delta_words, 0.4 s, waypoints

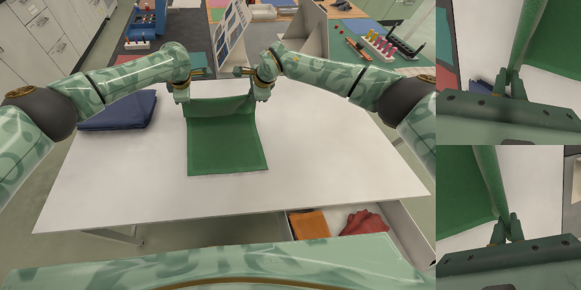R 124 454 524, -14 92 37, -8 -38 92, 10. L -118 445 505, -4 93 38, 6 38 -92, 11. Base. Head -5 56. Camera 1411, 0 83 56, 100 0 0

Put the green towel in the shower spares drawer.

R left 2 down 33 away 25 tipaway 4 close 5 L left 2 down 33 away 25 tipaway 4 close 4 B500500500 E500500
